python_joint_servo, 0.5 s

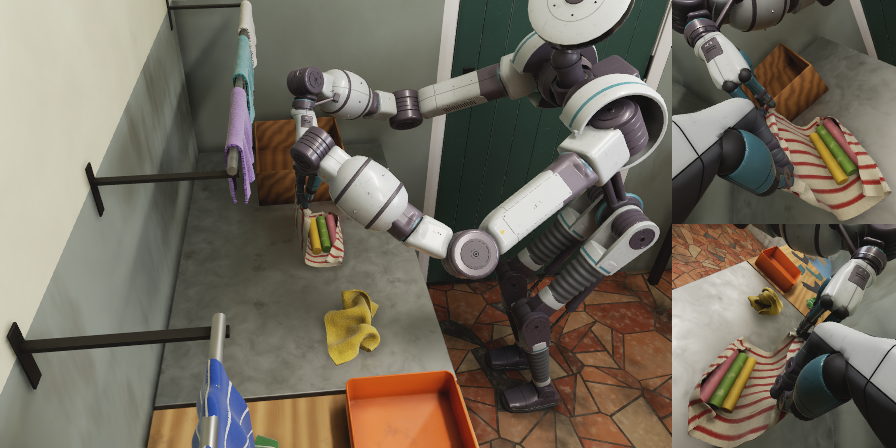R joints 85 23 -36 83 75 -90 -52, 828 -67 1010, 17 0 -98, 0 100 0, 0, tips 16 50 153, 32 57 153, 5 66 155. L joints 85 25 -34 82 76 -92 -54, 830 97 1010, 16 0 -99, -1 100 0, 0, tips 20 -48 154, 26 -60 154, 5 -61 155. Torso joints 439. Base. Camera 867 1406 1913, -7 -79 -60, -100 9 -1
right.servo_j([1.489, 0.401, -0.620, 1.443, 1.310, -1.575, -0.913])
right.gripper.move(0.000)
right.move_thumb(0.016, 0.050, 0.153)
right.move_index(0.032, 0.057, 0.153)
right.move_middle(0.005, 0.066, 0.155)
left.servo_j([1.484, 0.430, -0.594, 1.431, 1.328, -1.598, -0.941])
left.gripper.move(0.000)
left.move_thumb(0.020, -0.048, 0.154)
left.move_index(0.026, -0.060, 0.154)
left.move_middle(0.005, -0.061, 0.155)
torso.move(0.439)
base.move(0.000, 0.000, 0.000)

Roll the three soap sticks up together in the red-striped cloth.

right.servo_j([1.488, 0.417, -0.605, 1.513, 1.344, -1.625, -0.834])
right.move_thumb(0.024, 0.076, 0.143)
right.move_index(0.029, 0.045, 0.148)
right.move_middle(0.006, 0.055, 0.150)
left.servo_j([1.488, 0.443, -0.580, 1.489, 1.370, -1.657, -0.861])
left.move_thumb(0.024, -0.076, 0.143)
left.move_index(0.029, -0.044, 0.147)
left.move_middle(0.007, -0.053, 0.150)
